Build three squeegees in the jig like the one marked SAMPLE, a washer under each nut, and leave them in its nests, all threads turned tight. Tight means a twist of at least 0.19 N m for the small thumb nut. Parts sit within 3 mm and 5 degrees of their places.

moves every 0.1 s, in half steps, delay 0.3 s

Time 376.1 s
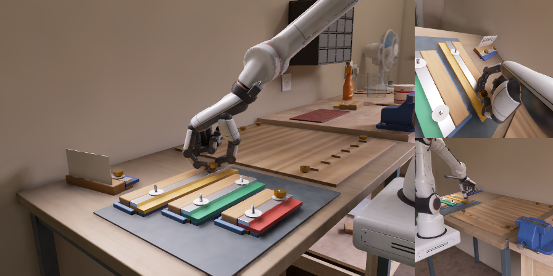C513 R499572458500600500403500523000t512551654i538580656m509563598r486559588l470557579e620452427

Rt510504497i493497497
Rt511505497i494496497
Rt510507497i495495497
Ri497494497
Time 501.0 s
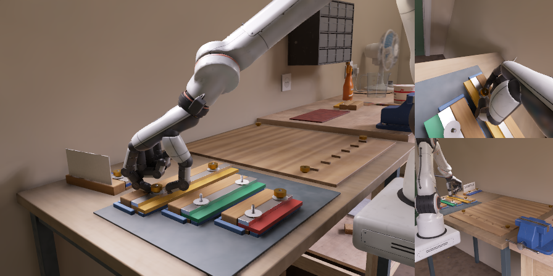C513 R470574425500600501401500516015t524541654i524593656m509561605r486557594l470556584e597457424

hold
hold
hold
hold
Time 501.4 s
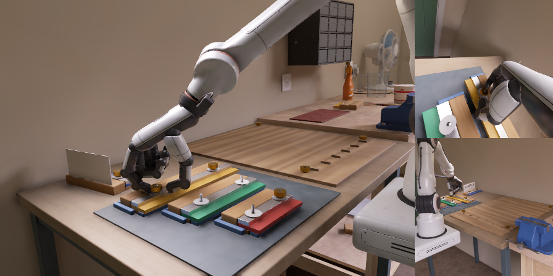C513 R470574426500600500401500510015t524541654i524592656m509561605r486557594l470556584e597457424

Ri500499501
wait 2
R502502494
R500502494
R496500492502500498500
R496498492
R498498494502502498500i500501500
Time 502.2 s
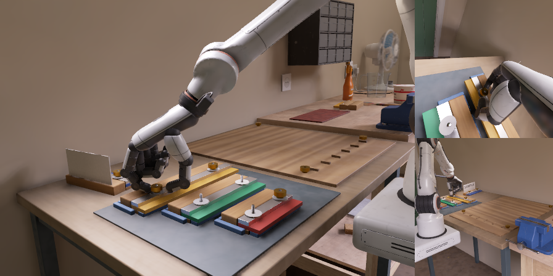C513 R470573426500600500401500510015t524541654i525592657m509561605r486557594l470556584e597457424

hold
hold
hold
hold
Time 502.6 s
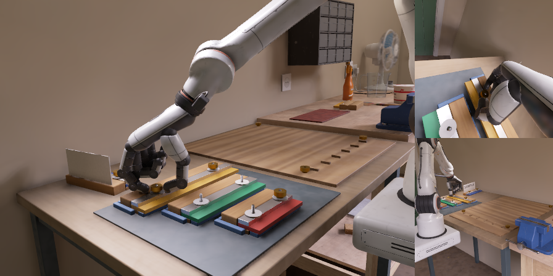C513 R469573425501600501401501511015t524541654i525592657m509562605r486557594l470556584e596457424

Rt500503500i500496499
Rt500505500i500494499
hold
Rt500503500i500495500
Rt500497500i500495500
hold
Rt501503499i501496498
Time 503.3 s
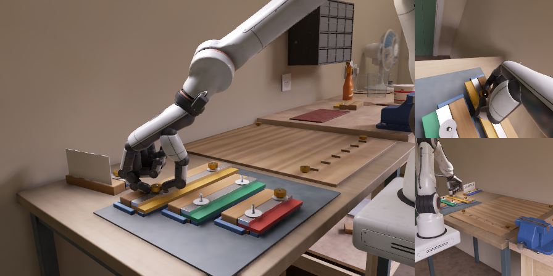C513 R469573425501600501401501511009t524544654i525588656m509561605r486557594l470556584e596457424

Rt501513496i502489494m500500496r500500497l500500497
Rt503521491i504482489m500500495r500500496l501500496
Rt502522490i504479488r500500496
Rt502522490i504477487m500500495r500500496l501501496
Rr500500496
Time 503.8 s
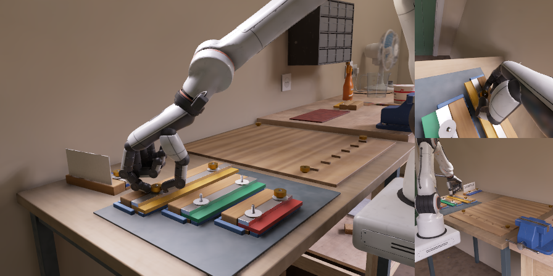C513 R469573425501600501401501511008t524545654i525586657m509561603r486557592l470556583e596457424

R504502496m500500496r500501496l501501497
Rm500500496r500501496l500501497
hold
Rt502516493i497481489m500500498r500500498l500500498
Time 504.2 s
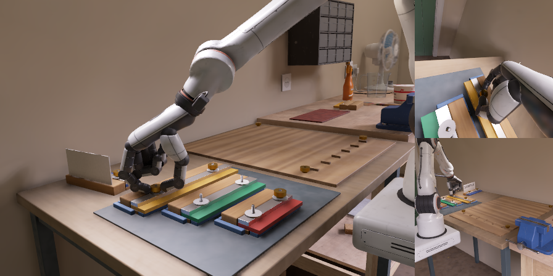C513 R469573425500600501401500511006t525546654i532586658m509562597r486557587l470557578e596457424

Rt500506498i498494497m500500501r500500501l501500501
R504504496t500499500i501500500m500500502r500500502
Ri501501500
Rt500498500i501502500
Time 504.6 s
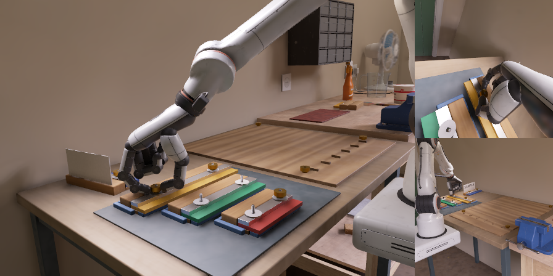C513 R469573425500600501401500511007t525546654i531586658m509562593r486558584l470558575e596457424

Rt501498500i501503500
Rt500495501i499506500m500500503r500500503l500499502
Rt500494501i497505500m500500506
Rt499495500i495503499m500500507l500499502
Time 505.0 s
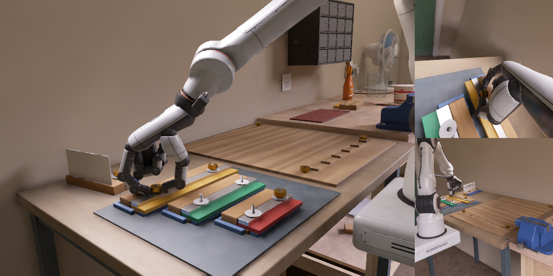C513 R469573425501600501401501511009t525544654i532587658m509562595r486558586l470558577e595457424

R504498496t499500500i494501499m500500506r500500503l500499502
R504496498t500502500l500500502
R504496498498500502500i497500500m500500502r499500503l500500502
Rr499500503l500500502
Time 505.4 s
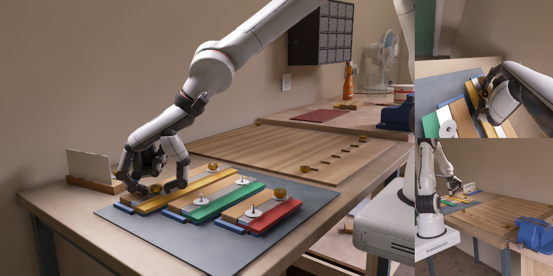C513 R469573425501600501401501511018t525538655i528592657m509561602r486558588l470556579e596457424

R504502496500500500500t500501500l500500502
Rr500500502l501500502
Rm500501501l501500502
R504500498
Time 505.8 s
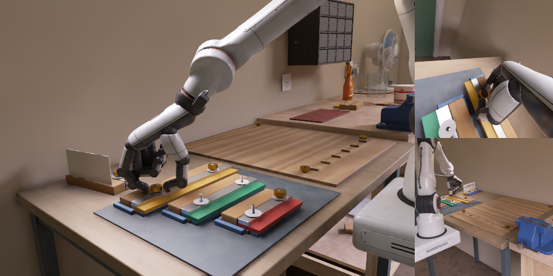C513 R469573425501600500401501511016t525540655i524593657m509561605r486557592l469556582e596457424

Rl500499501
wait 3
R502500496502500500500
R500498496
hold
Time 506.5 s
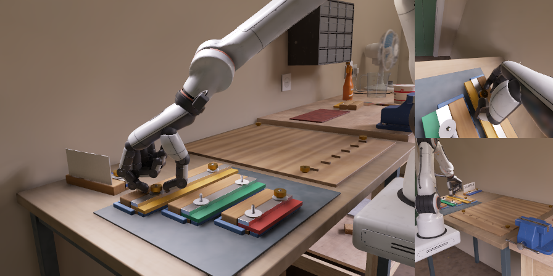C513 R469573425501600500401501511015t525541655i524593657m509562605r486557594l469555584e596457424

hold
hold
hold
Rt500502500i500497500
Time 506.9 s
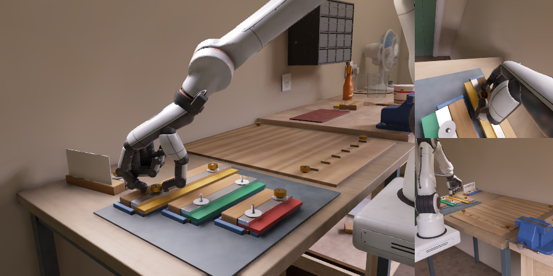C513 R468572425501600501401501511015t525541655i524593657m509562605r486557594l469555584e596457424

Rt500505500i501495500
Ri501495500
Rt500499500i501494500
Ri500495500
Ri500494500
Rt500504499i500496498m500500499
Rt501513495i502489493m500500496r500500497l501501497
